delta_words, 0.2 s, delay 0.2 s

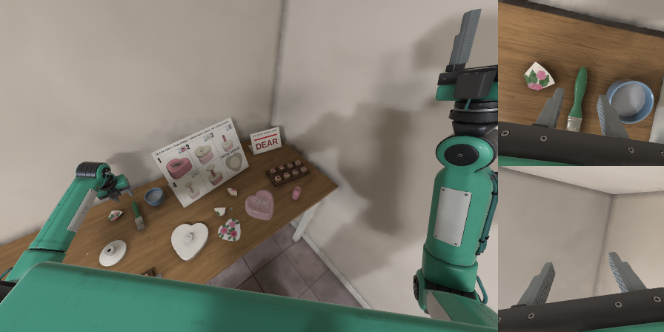R 366 32 327, -19 -89 41, -22 45 87, 75. L -560 673 427, -10 98 15, 82 -1 57, 46. Base. Camera 779, 0 74 67, 100 0 0

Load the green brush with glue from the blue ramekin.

R left 41 down 84 away 45 tipnear 15 ccw 1 tipright 7 L right 0 B500500500
